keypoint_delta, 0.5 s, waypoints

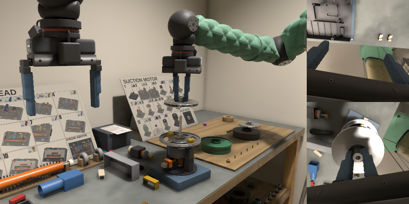R 85 132 788, 0 100 0, 97 0 -24, 19. L -164 98 488, 0 100 0, 79 0 62, 110. Base. Camera 1204, 0 18 98, 100 -1 0

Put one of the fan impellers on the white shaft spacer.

R499520491519500495482500503 L500500500 B500500500
